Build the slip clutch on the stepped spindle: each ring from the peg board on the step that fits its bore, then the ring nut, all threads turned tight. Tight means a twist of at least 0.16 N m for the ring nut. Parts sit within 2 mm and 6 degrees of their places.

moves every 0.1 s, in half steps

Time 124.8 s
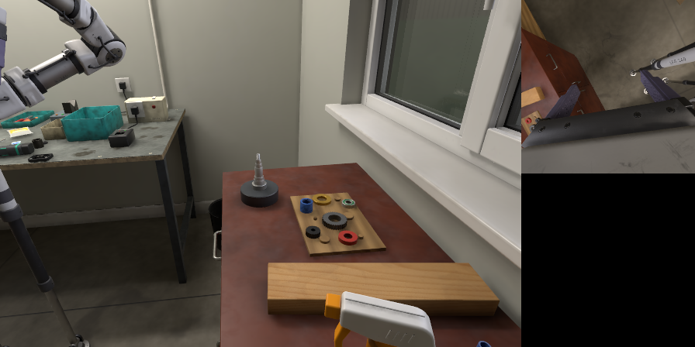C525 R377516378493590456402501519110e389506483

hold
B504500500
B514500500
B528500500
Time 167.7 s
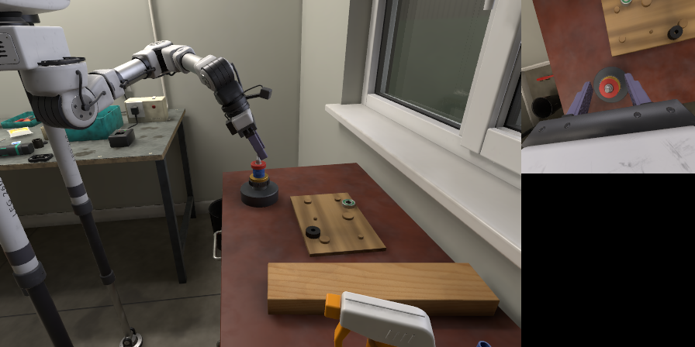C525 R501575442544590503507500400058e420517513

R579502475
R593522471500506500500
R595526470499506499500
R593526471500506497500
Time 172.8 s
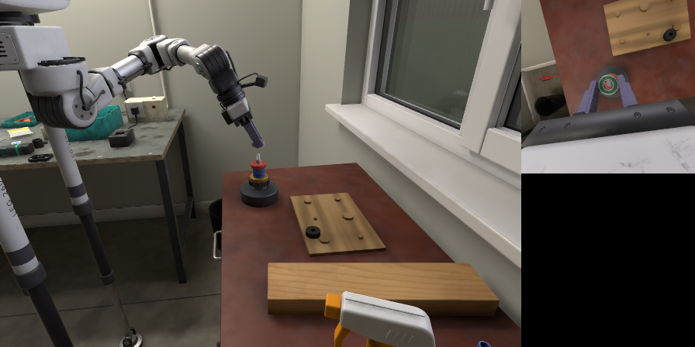C525 R497570443545589504508500400034e417514513

R496516502
R499504501
hold
hold
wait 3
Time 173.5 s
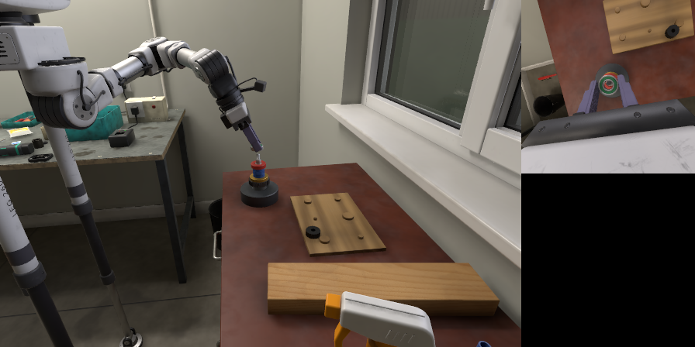C525 R496572443544590504508500400034e417515514

R501510501
R503522500
R503530500
R501532501
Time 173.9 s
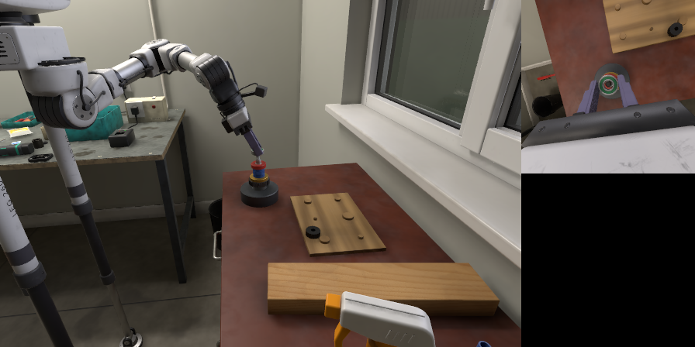C525 R497576443544590504508500400034e418517514

R500528500
R500522500
R500520500
R500518500
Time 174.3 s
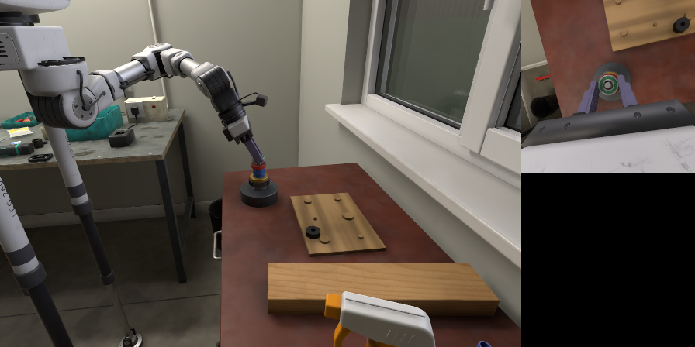C525 R497581443544589504508500400034e419519514

R499510499
R499504499
hold
hold
R500500500
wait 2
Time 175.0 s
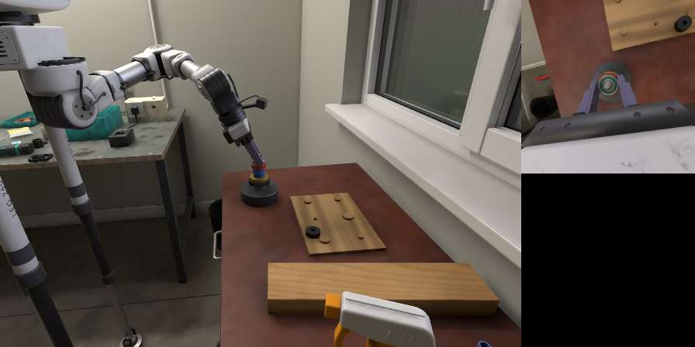C525 R497582443545589504508500400034e419520514

hold
R500500500500500500517
hold
hold
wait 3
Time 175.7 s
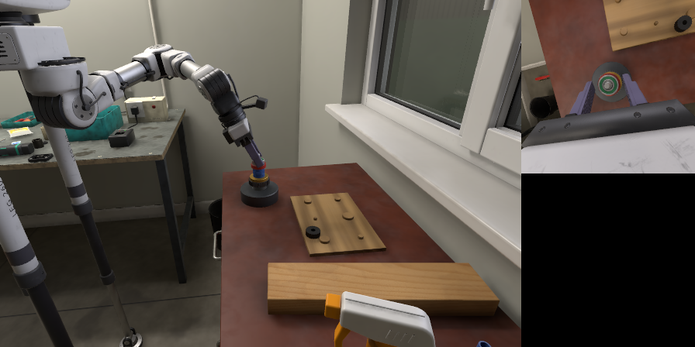C525 R497582443544589504508500400051e419520514

hold
hold
R500484500
R503470494
R513464477499502504500
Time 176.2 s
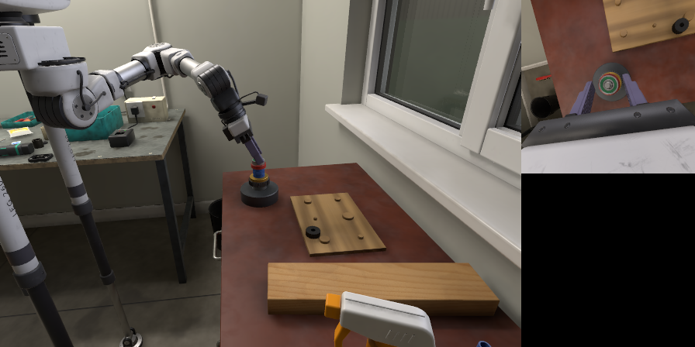C525 R497579443545589504508500400051e419518514

R529468453499506510500
R542492433502510515500
R548518420503512521500
R551530414500512524500
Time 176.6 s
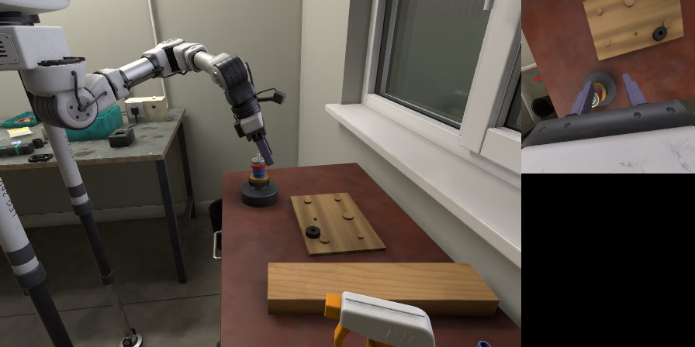C525 R505577430535594502501501400051e435516504

R549532412501514525500
R549532412501514525500
R549536415501514525500
R548542420501514525500
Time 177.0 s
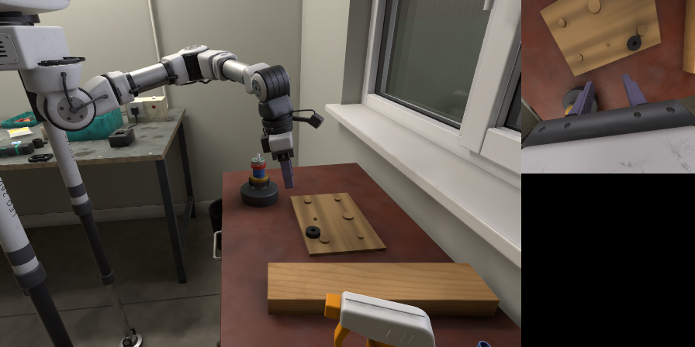C525 R516584411516599500491501400051e454521485

R545548423501514523500
R539554433501512517500
R531556445499508513500
R522546463499504507500
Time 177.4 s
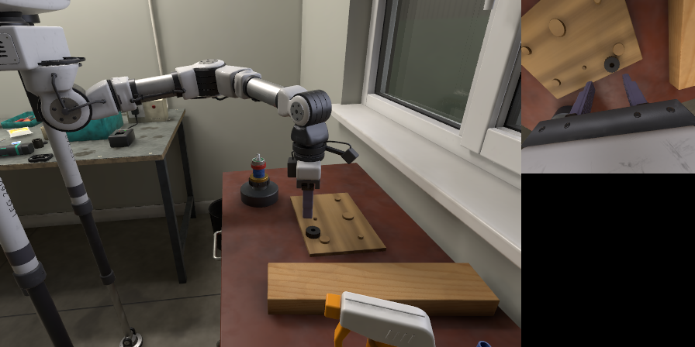C525 R525596397501600500482500402051e466530466

R516532479
R507516493
hold
R500500500
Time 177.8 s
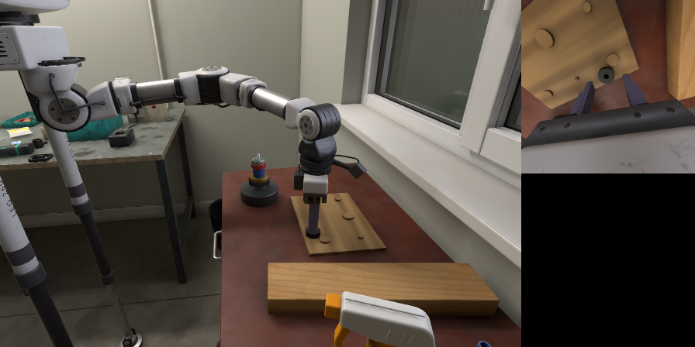C525 R526600394500600500482500402051e467532462

hold
hold
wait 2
R501512501
R502524504
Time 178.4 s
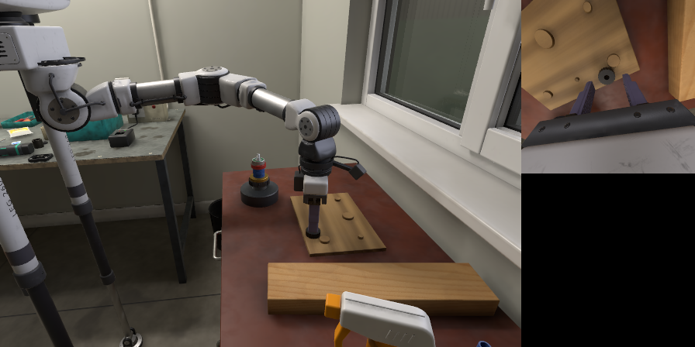C525 R527602394500600500482500402051e467533462

R502532504
R502532504
R501528501
R500520500500500500460
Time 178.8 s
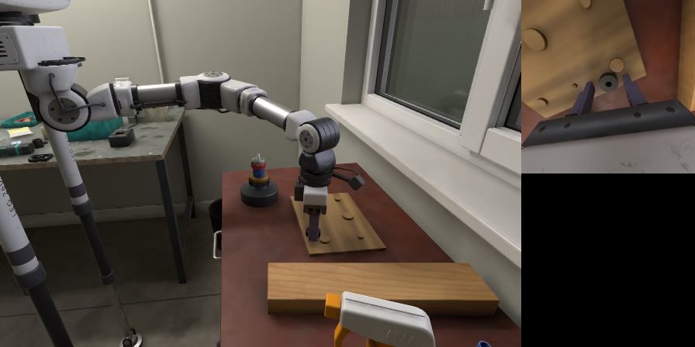C525 R527608395500600500482500402051e468536462

R500510500500500500460
R500504500500502500460
hold
hold
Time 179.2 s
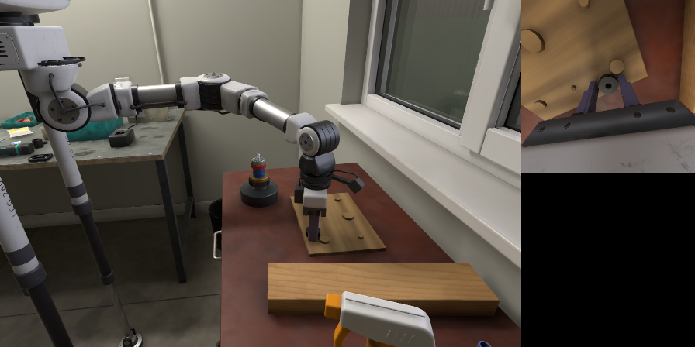C525 R527609395500600500481500402033e468537462

R500500500500500500463
hold
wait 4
R500482500
R499462501500498500500
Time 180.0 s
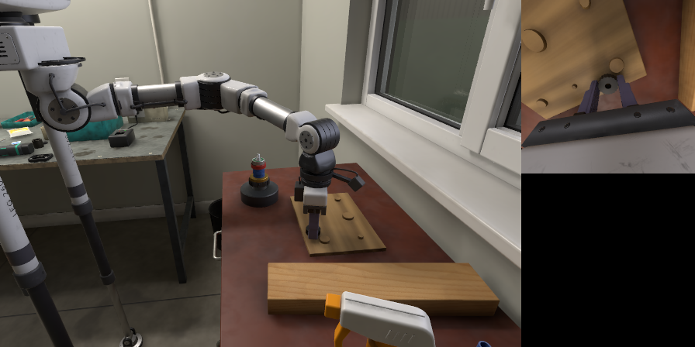C525 R527606395500600500481500402033e468536462

R496438504500492500500
R491420513500484500500
R483408528500474500500
R472408543501466501500
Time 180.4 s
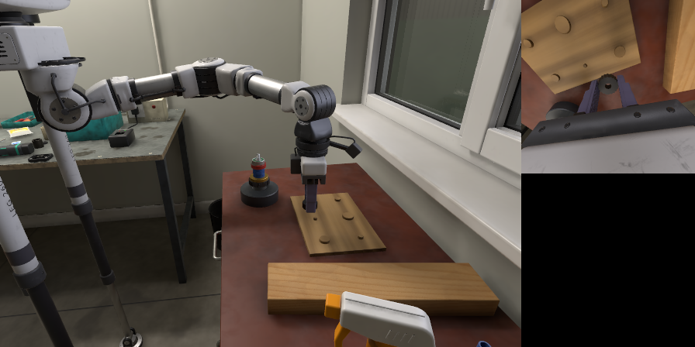C525 R524589399501600500496500400033e465527466

R465418557501462501500
R458428567501458501500e460464569
R453436573499454501500e453466573
R450446579499454501500
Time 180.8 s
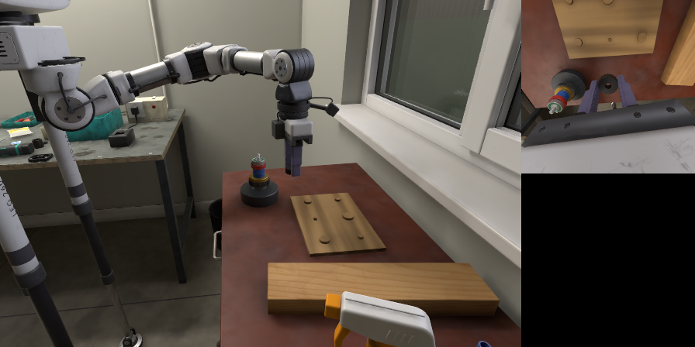C525 R515574413501600499527499404033e457518480

R446454584501456501500
R444464587501458501500
R444478589501462501500
R444490589500466503500
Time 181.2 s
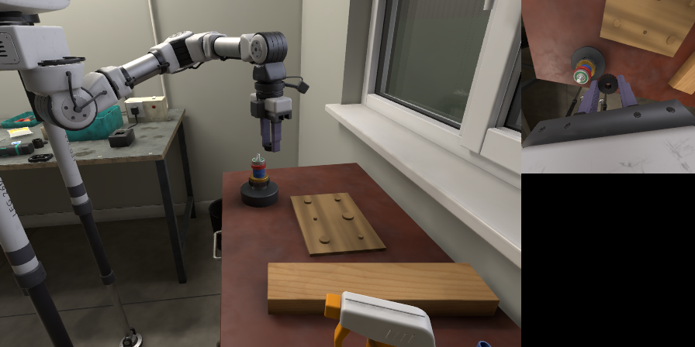C525 R503568431501600500554500416033e443511495

R452506578499478501500
R461520562499488501500
R478526537
R491526516
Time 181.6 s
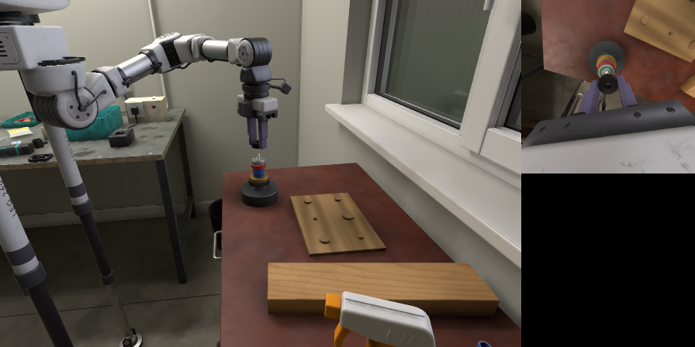C525 R496571442500600499561500421033e431512505

R497516503
hold
hold
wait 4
R500502503
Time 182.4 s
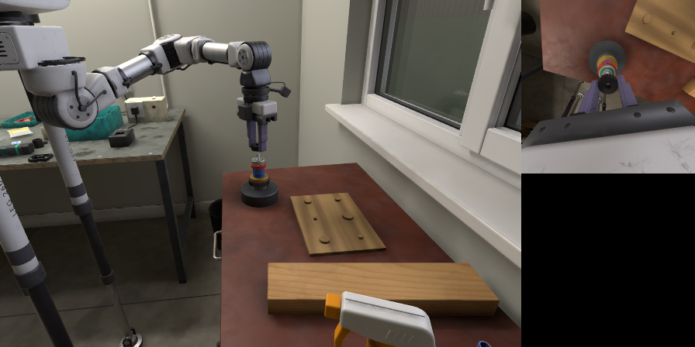C525 R496573442500600500561500421033e431513506

R500508503
R501510501
R501510501
R501512501
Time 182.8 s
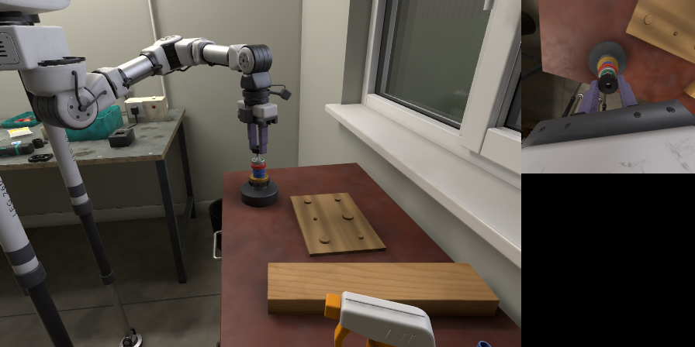C525 R496575443500600500561500421033e431514506

R501512501
R500512500
R500510500
R500510500
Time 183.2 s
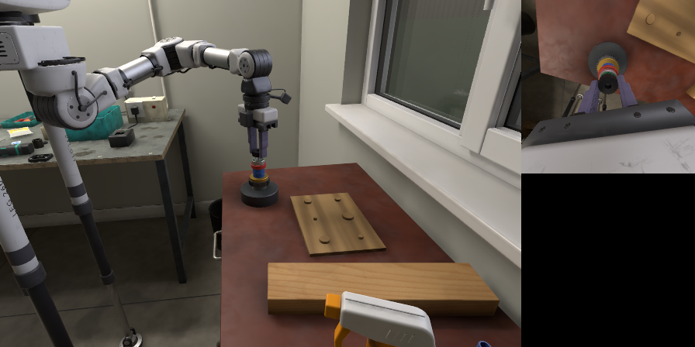C525 R496578443500600500561500421033e431515506

R500512500
R500510500
hold
hold
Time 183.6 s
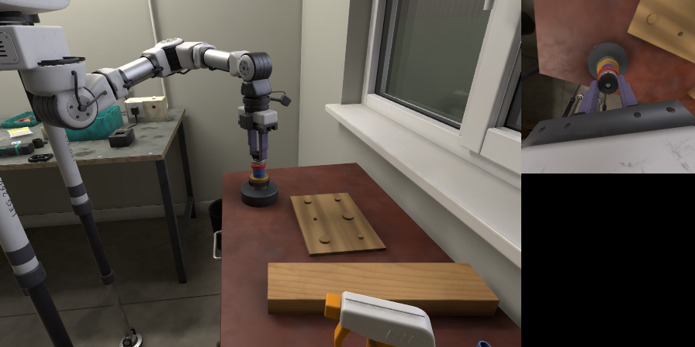C525 R496579443500600500561500421033e431516506

R500502500501526499500
R501504499501554499500
R501504499500578500500e506524503
R501504499500596500500
